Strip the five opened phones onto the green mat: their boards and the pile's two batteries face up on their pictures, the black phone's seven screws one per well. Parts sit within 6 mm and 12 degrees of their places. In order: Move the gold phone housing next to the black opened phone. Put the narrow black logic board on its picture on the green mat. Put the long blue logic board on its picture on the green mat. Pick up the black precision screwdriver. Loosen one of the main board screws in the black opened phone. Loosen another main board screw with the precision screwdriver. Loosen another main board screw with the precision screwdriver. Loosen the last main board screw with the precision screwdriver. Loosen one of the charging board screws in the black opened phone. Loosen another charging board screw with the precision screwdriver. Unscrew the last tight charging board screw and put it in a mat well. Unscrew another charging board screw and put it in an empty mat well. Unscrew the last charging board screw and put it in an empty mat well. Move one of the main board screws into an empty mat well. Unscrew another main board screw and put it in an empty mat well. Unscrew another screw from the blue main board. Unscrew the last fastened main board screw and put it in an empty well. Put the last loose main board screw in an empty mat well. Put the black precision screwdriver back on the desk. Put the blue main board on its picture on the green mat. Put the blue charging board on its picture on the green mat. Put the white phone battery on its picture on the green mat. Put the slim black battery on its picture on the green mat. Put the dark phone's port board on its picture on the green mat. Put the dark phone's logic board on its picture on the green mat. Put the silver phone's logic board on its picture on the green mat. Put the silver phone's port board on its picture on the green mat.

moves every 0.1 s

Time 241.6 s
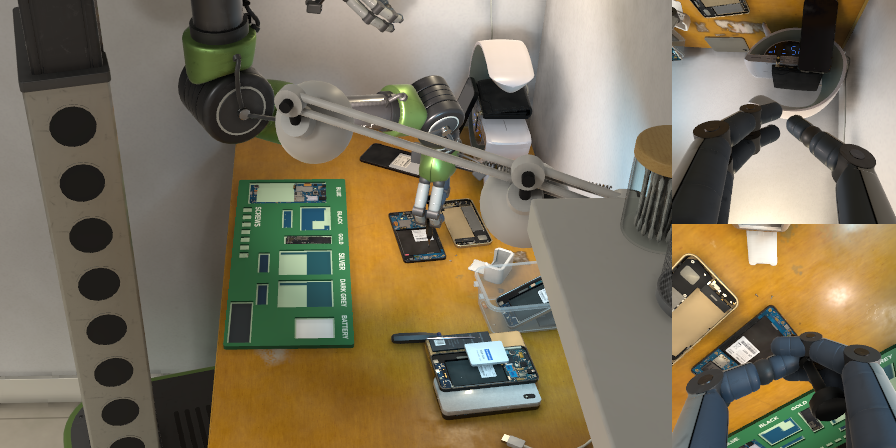C536 R541748591492599486453484413000t500504625i512499628m488504628e464663545 L524689662576564491508504600004t500511646i512490647m488490647e394654653

R508506499500544502500
R506511500500525501500
R503512499500510500500
R500510499
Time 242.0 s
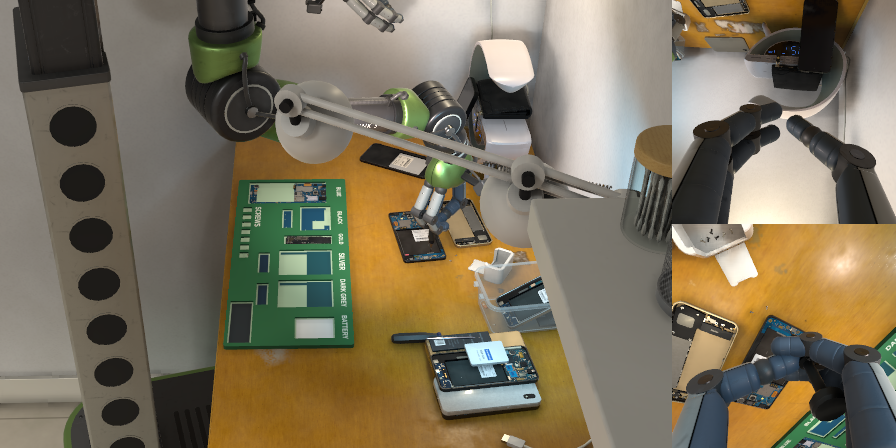C536 R543751591487599489429483431000t500504625i512499628m488504628e467663546 L524689662576564491508504600004t500511646i512490647m488490647e394654653

hold
R499502500
hold
hold
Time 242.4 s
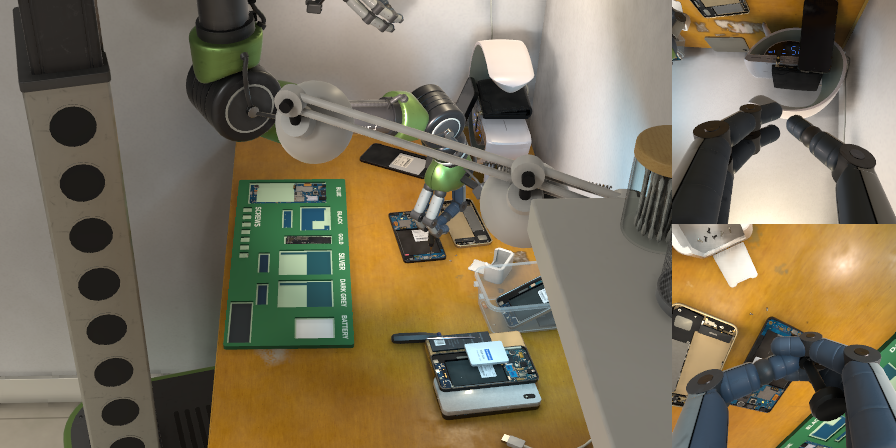C536 R543752591487599489429483431000t500504625i512499628m488504628e467663546 L524689662576564491508504600004t500511646i512490647m488490647e394654653

hold
R499501500
R499502500
R499504500
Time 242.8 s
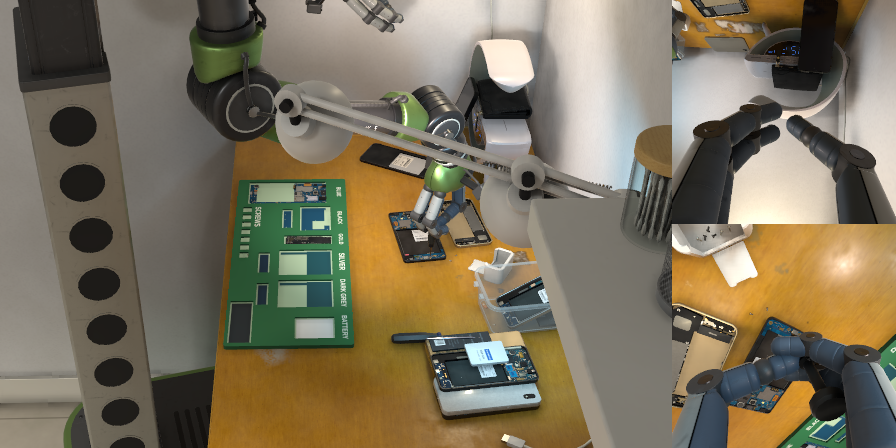C536 R543753592487599489429483431000t500504625i512499628m488504628e467663546 L524689662576564491508504600004t500511646i512490647m488490647e394654653

R500504500
R500504499
hold
R499501499
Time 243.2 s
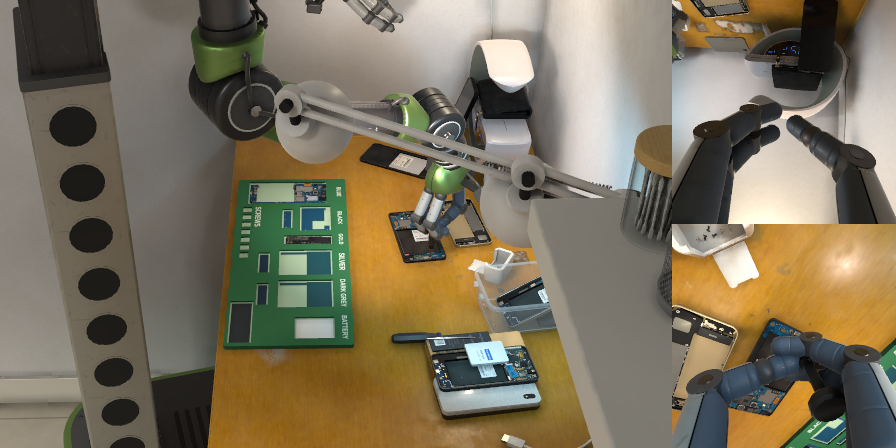C536 R543754592487599489429483431000t500504625i512499628m488504628e468663546 L524689662576564491508504600004t500511646i512490647m488490647e394654653

hold
hold
hold
hold
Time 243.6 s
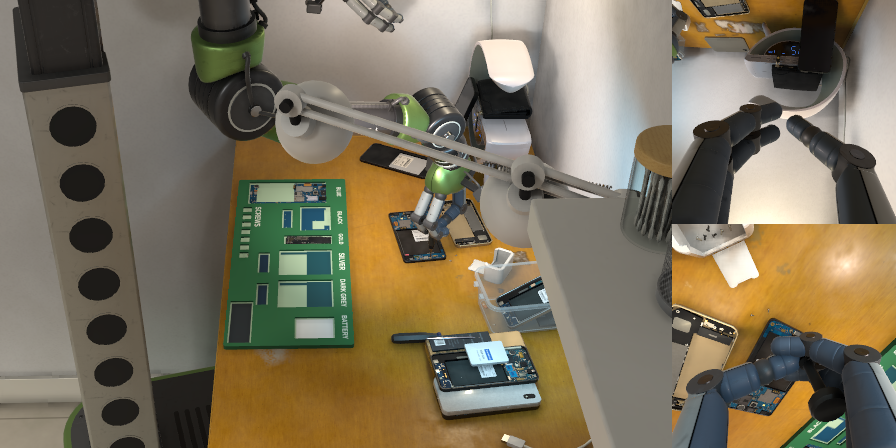C536 R543754592487599489429483431000t500504625i512499628m488504628e468663546 L524689662576564491508504600004t500511646i512490647m488490647e394654653

hold
hold
hold
hold
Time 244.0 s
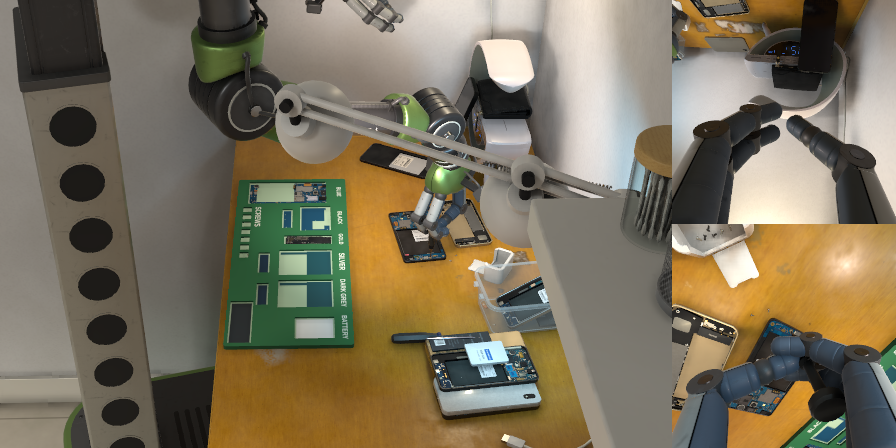C536 R543754592487599489429483431000t500504625i512499628m488504628e468663546 L524689662576564491508504600004t500511646i512490647m488490647e394654653

hold
R497501501500480500500
R494501503500459500500
R492501504500440500500
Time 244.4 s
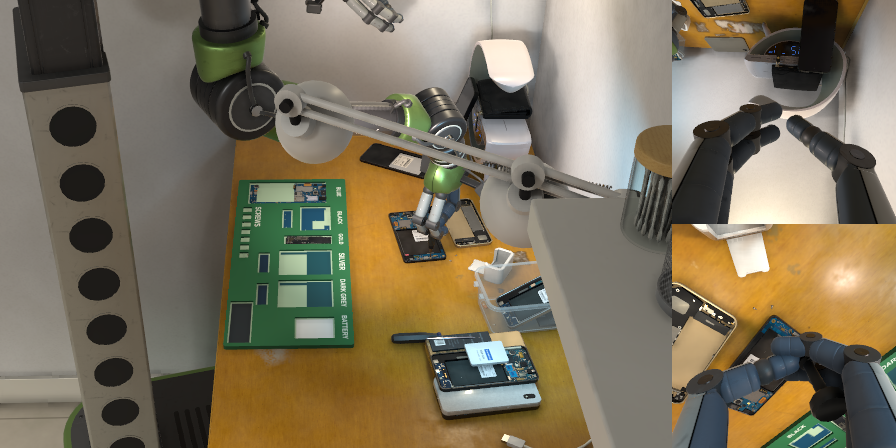C536 R542754592491599486450483415000t500504625i512499628m488504628e468663547 L524689662576564491508504600004t500511646i512490647m488490647e394654653

R490501504501431500500
R489501502501426500500
R489501500501423501500
R489501497501422501500
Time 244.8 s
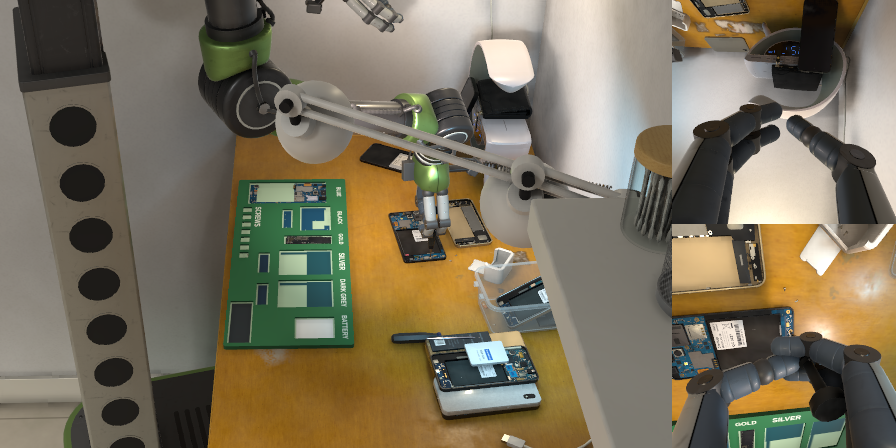C536 R539754593505598483531482406000t500504625i512499628m488504628e471663548 L524689662576564491508504600004t500511646i512490647m488490647e394654653

R490501494501422501500
R491501492500423501500
R492501491500423501500
R494501490499423501500
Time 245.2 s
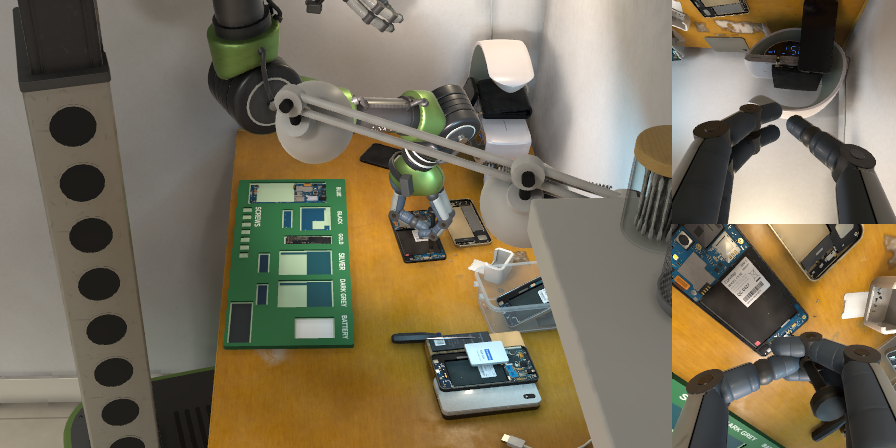C536 R537754590517598493592482466000t500504625i512499628m488504628e474663550 L524689662576564491508504600004t500511646i512490647m488490647e394654653

R497500489499423502500
R500500488499423502500
R502500489499423502500
R504501490499423501500
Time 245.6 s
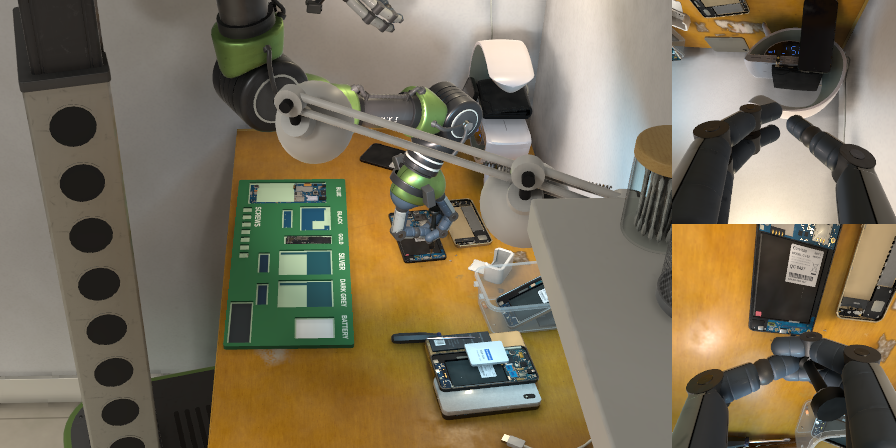C536 R537753587515598508585483551000t500504625i512499628m488504628e475662551 L524689662576564491508504600004t500511646i512490647m488490647e394654653

R505501491499423500500
R507501493499423500500
R508500495499423500500
R509500498498423500500
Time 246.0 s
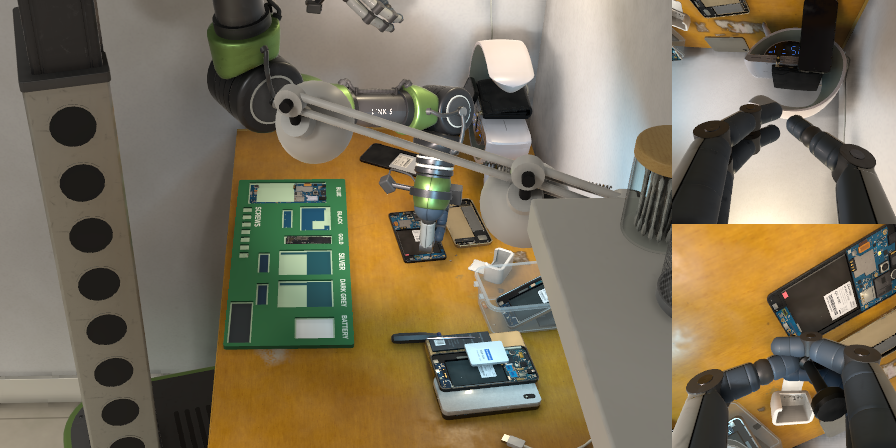C536 R540753586503598518514482597000t500504625i512499628m488504628e474662550 L524689662576564491508504600004t500511646i512490647m488490647e394654653

R510501500498423500500
R509501502499423499500
R508501504499423499500
R506501505500423499500
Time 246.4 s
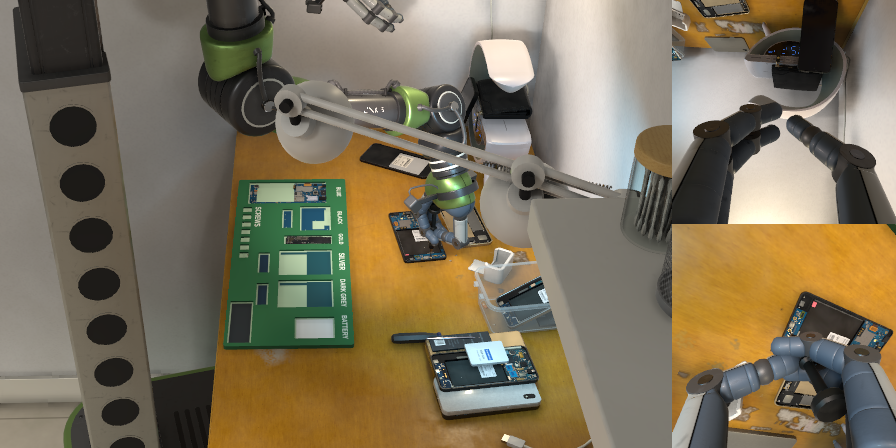C536 R543754587488598513432483572000t500504625i512499628m488504628e471663549 L524689662576564491508504600004t500511646i512490647m488490647e394654653

R505501507500423499500
R503501508500426499500
R502500509500430498500
R500500508501440498500
